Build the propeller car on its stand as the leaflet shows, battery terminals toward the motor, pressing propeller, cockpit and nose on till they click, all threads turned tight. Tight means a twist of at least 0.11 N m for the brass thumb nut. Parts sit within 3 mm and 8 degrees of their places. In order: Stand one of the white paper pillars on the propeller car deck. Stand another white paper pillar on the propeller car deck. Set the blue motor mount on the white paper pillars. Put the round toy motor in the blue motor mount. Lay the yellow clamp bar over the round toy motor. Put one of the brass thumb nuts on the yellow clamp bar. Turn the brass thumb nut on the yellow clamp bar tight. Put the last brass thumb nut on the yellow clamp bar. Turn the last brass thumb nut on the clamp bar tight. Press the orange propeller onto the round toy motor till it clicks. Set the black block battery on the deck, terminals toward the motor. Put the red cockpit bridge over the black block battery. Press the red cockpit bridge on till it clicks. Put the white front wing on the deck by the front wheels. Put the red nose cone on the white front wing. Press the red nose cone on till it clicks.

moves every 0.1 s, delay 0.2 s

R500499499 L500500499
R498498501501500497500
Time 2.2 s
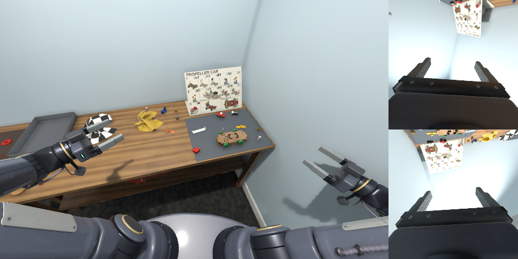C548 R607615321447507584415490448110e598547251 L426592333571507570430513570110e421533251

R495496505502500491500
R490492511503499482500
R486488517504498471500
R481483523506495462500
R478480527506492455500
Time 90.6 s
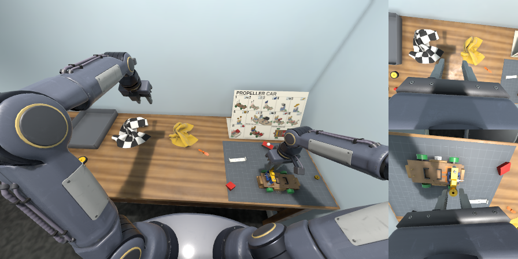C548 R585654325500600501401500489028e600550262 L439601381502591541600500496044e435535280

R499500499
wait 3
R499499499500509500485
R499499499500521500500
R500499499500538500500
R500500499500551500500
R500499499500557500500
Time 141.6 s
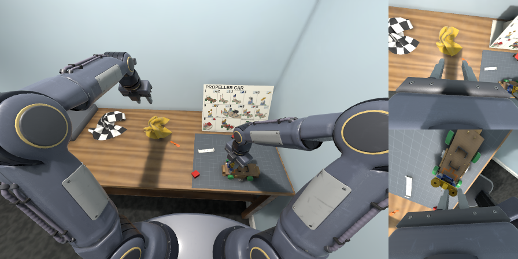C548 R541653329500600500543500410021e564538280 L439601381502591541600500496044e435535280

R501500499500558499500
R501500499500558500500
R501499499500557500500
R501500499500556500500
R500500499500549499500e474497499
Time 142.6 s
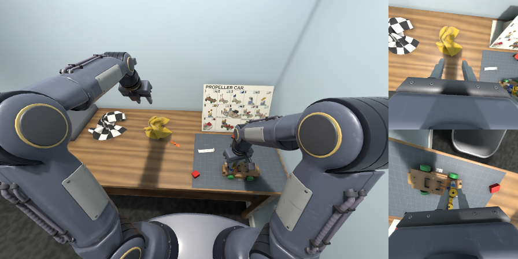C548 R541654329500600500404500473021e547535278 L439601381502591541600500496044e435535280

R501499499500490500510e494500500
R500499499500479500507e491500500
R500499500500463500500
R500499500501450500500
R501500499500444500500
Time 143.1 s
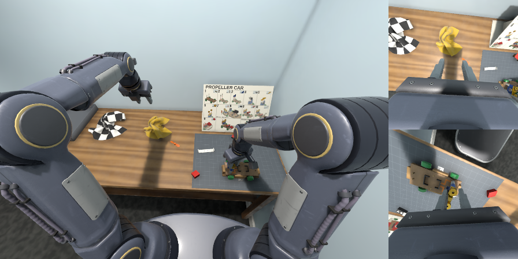C548 R541654329500600499411500454030e545535278 L439601381502591541600500496044e435535280

R500500498500443500500
R500499499500442500500
R500499499500442501500
R500499499500443501500
R501500499500443500500
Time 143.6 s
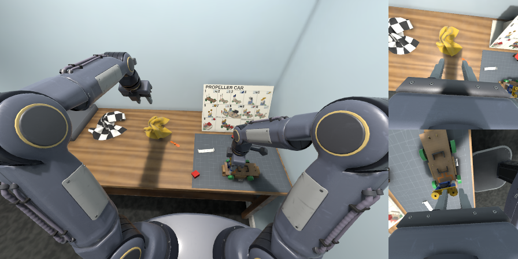C548 R541654329501600500493500400028e553536279 L439601381502591541600500496044e435535280

R500500499500443500500
R500499499500443500500
R500499500500443500500
R500499499500442500500
R500500499500442500500
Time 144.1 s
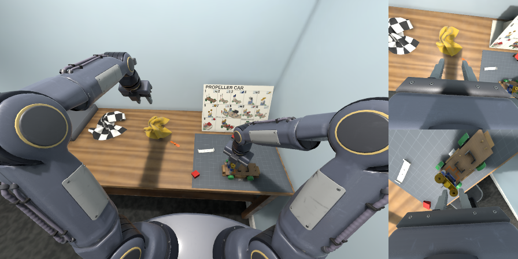C548 R541653329500600500583500444028e561537280 L439601381502591541600500496044e435535280

R500500499500442500500
R500500499500443500500
R500499499500443500500
R500499499500442500500
R500499499500443500500
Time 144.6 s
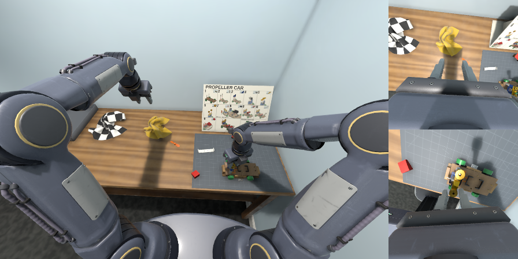C548 R541654329500600500589500545028e568539281 L439601381502591541600500496044e435535280

R500499499500442500500
R500500499500442500500
R500500499500441500500
R500499499500442500500
R500499499500443500500
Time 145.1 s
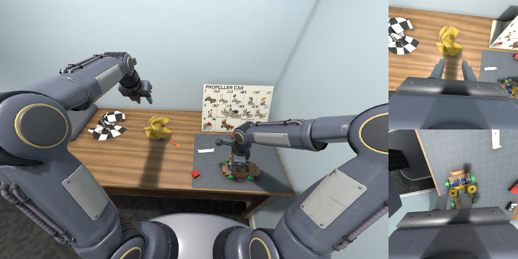C548 R541654329500600500505500600028e573542282 L439601381502591541600500496044e435535280

R500499499500443500500
R500500499500443500500
R500500499500443500500
R500500499500442501500
R500499499500442501500
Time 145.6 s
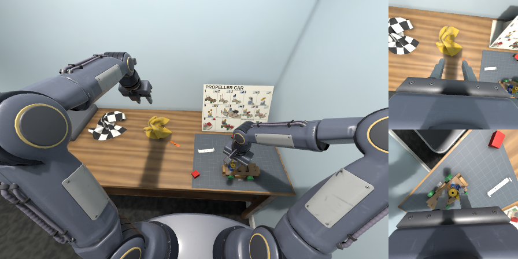C548 R541653329500600500416501554028e579544283 L439601381502591541600500496044e435535280

R500499499500442500500e514510503
R500499499500445500500
R500500500500456500500
R500500500500469500500
R500500499500475500500e517513505
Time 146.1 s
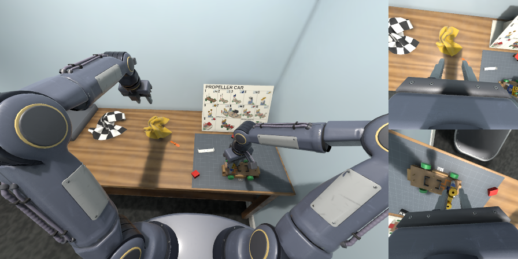C548 R541653329500600499410500457028e585548284 L439601381502591541600500496044e435535280

R500499499500485500500e520516505
hold
hold
R500499499500500500500
hold
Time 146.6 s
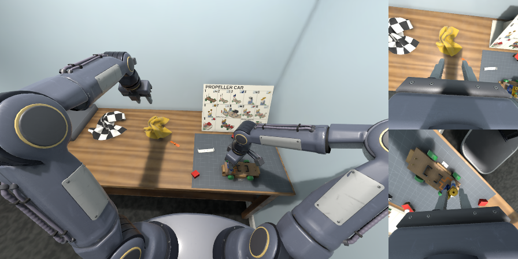C548 R541653329500600500426500432028e591554286 L439601381502591541600500496044e435535280

R500500499
R500500499501501500486
R500500499500508500500
R500499499500517500500
R499499499500533500500
R500499499500548500500
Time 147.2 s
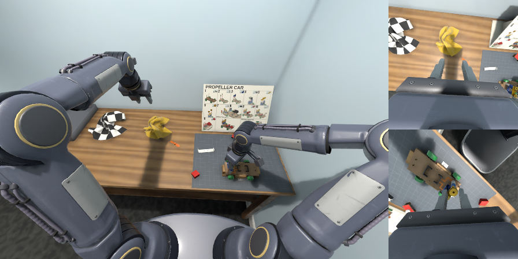C548 R541653329500600500423500436024e591553286 L439601381502591541600500496044e435535280

R500499499500557500500
R500499499500557500500
R500499499500559499490
R500499499500558499500
R500499499500558500500
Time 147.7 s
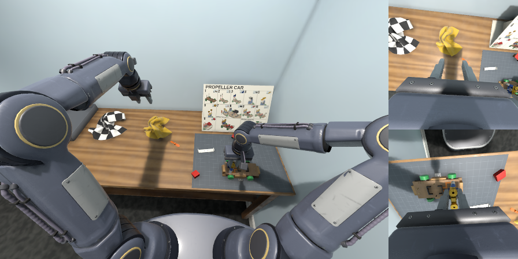C548 R541653329500600499401500513020e586549284 L439601381502591541600500496044e435535280

R500499499500557500500
R500499499500558499500
R500499499500559499500
R500499499500559500500
R500499499500559500500
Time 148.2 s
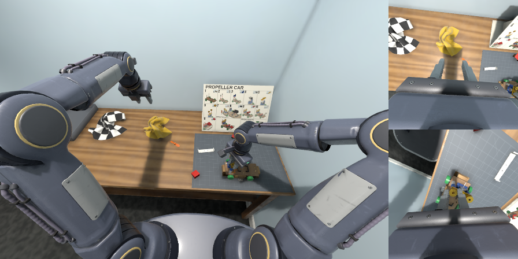C548 R541653329500600500463500593020e580545283 L439601381502591541600500496044e435535280

R500499499500559500500
R500499499500557500500e493496500
R500499499500558500500
R500499499500559500500
R500499499500558499500
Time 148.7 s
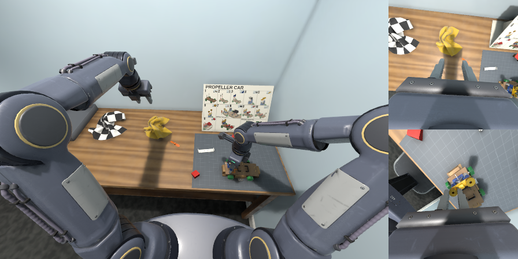C548 R541653329500600500563500578020e575542282 L439601381502591541600500496044e435535280

R500499499500558499500
R500499499500559500500
R500499499500558500500
R500499499500558500500
R500499499500558500500
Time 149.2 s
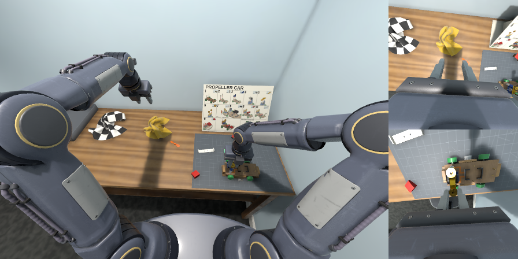C548 R541654329500600500598500482020e569540281 L439601381502591541600500496044e435535280

R500499499500559500500
R500500499500558499500
R500500499500558499500
R500499499500557500500
R501499499500559500500e490498498
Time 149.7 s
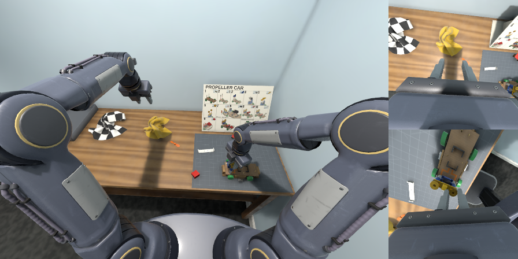C548 R541654329500600500532500405020e562538280 L439601381502591541600500496044e435535280

R500499499500558500500
R500499499500559500500
R500499499500557499500e477497498
R500500499500552499500e468497498
R500499499501543500500e464498498
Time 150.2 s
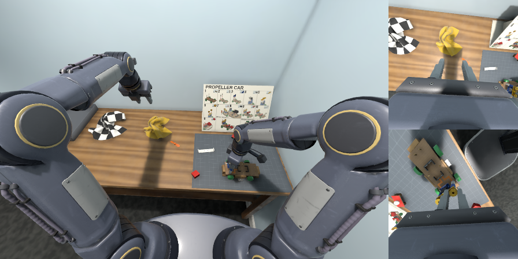C548 R541653329500600500434499425020e556536279 L439601381502591541600500496044e435535280

R500499499501526500500
hold
hold
R501499499500500500500
R501499499500500500510
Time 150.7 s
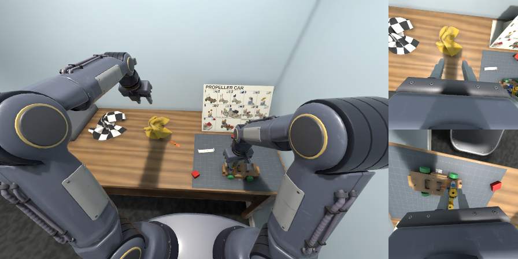C548 R541654329500600500402500478020e543535278 L439601381502591541600500496044e435535280

R500499499500493500507e495501500
R500499499500482500500e491501500
R500499499500466500500
R500499499500452500500
R501500499500445500500
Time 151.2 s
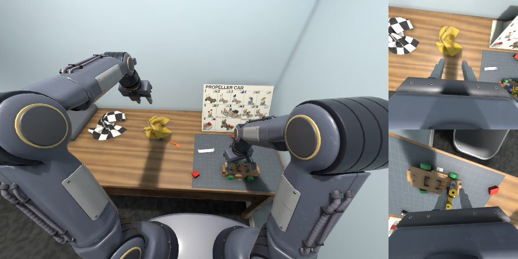C548 R541654329500600500408500461027e542535278 L439601381502591541600500496044e435535280

R501500499500442500500
R500499499500442500500
R500499499500443500500
R500499499500442500500
R500499499500442500500
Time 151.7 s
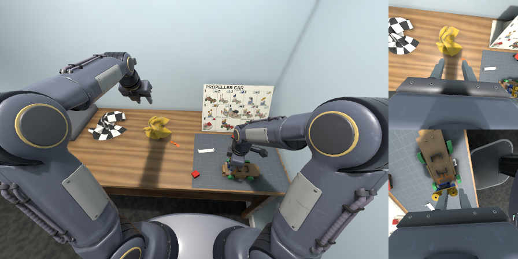C548 R541654329500600500483500401027e551536279 L439601381502591541600500496044e435535280

R500499499500443500500
R500500499500442500500
R500500499500443501500
R500499499500443501500
R500499499500443500500
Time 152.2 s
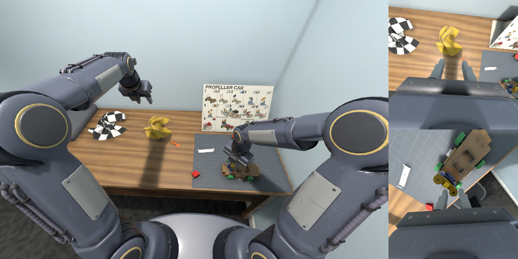C548 R541654329500600500578500437027e559537279 L439601381502591541600500496044e435535280

R500500499500442500500
R500500499500442500500
R500499500500442500500
R500499499500441500500
R500500499500442500500
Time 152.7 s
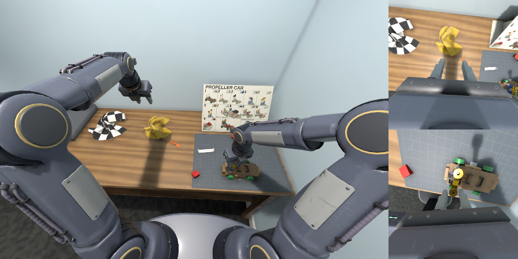C548 R541654329500600500594500535027e566539280 L439601381502591541600500496044e435535280

R500500499500443500500
R500499499500442500500
R500499499500441500500
R500500499500442500500
R500500499501443500500
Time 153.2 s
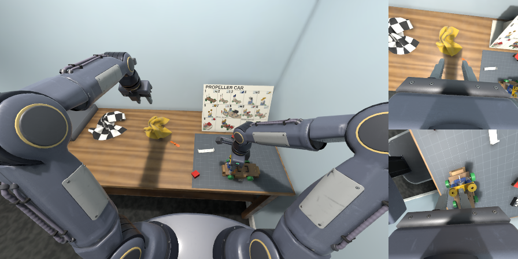C548 R541653329500600499515500599027e572541281 L439601381502591541600500496044e435535280

R500499499500442501500
R501499499500441500500
R500499500500442500500
R500500499500442500500
R500500499500442500500
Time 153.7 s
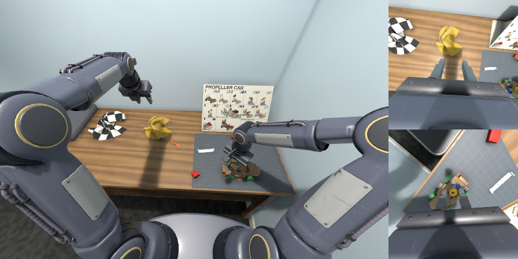C548 R541654329500600500422500562027e578544282 L439601381502591541600500496044e435535280

R500500499500442500500
R500499499500442501500
R500499499500449501500
R500499499500457500500e515511503
R500499499501474500500
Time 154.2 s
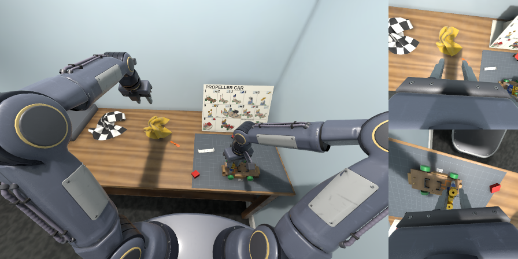C548 R541653329500600500407500464027e583547284 L439601381502591541600500496044e435535280

R500500500501490500500
hold
R500499499
R500499499500501500486
R500500499500507500500
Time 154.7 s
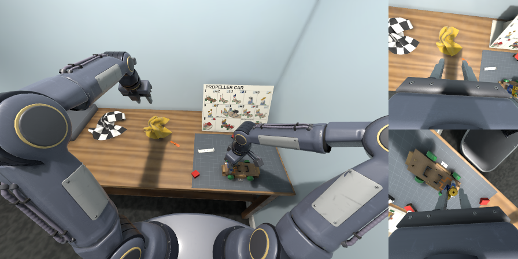C548 R541653329500600500423500436027e587550284 L439601381502591541600500496044e435535280

R500500499500517500500
R500499499500532500500
R500499499500546500500
R500499499500553500500
R500499499500556500500
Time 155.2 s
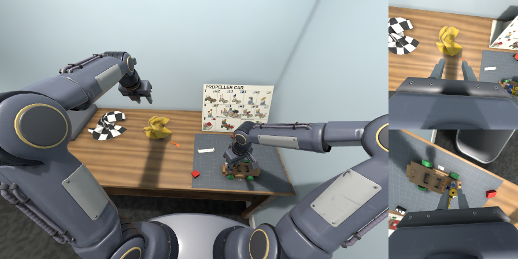C548 R541653329500600500406500465020e586549284 L439601381502591541600500496044e435535280

R500499499500556500491
R500499499500556500500
R500499499500556500500
R500499499500556500500
R500499499500556500500
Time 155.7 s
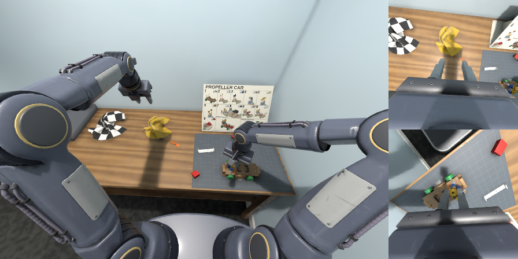C548 R541653329500600500420500560019e580545283 L439601381502591541600500496044e435535280

R500499499500555500500
R500499499500555500500
R500499499500556500500
R500500499500556500500
R500500499500556500500
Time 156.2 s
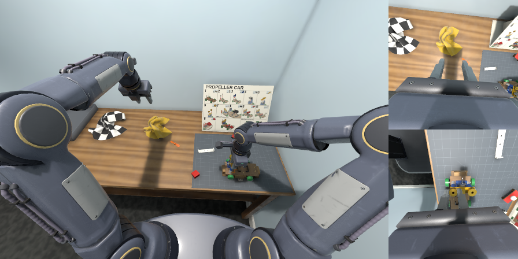C548 R541653329499600500508500600019e575542281 L439601381502591541600500496044e435535280

R500499499500556500500
R500499499500555500500
R500499499500556500500
R500499499500556500500
R500499499500555500500
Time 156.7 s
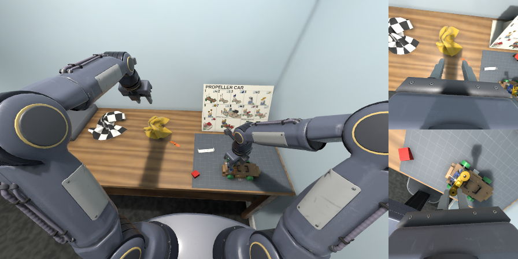C548 R541653329500600500589500546019e569540280 L439601381502591541600500496044e435535280

R500499499500556500500
R500499499500555500500e492498501
R500499499500556500500
R501500499500555500500
R500500499500555500500
